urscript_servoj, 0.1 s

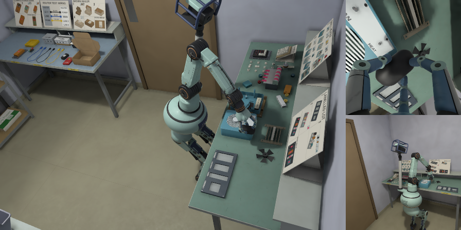R joints 15 2 125 18 23 18, 423 -96 137, 36 -2 -93, 62 -74 26, 49, tips 0 -37 147, 20 11 143, -32 21 146. Torso joints 196. Base. Camera 849 -1249 1569, -47 53 -71, 85 50 -18
servoj([0.2653, 0.0378, 2.1766, 0.3208, 0.4016, 0.3076])
rq_move(167)
set_thumb([0.000, -0.037, 0.147])
set_index([0.020, 0.011, 0.143])
set_middle([-0.032, 0.021, 0.146])
set_torso([0.196])
set_base([0.000, 0.000, 0.0000])

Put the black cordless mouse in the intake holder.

servoj([0.4231, 0.0564, 2.1840, 0.5054, 0.4449, 0.0219])
rq_move(193)
set_thumb([0.000, -0.026, 0.143])
set_index([0.019, 0.011, 0.143])
set_middle([-0.023, 0.006, 0.142])
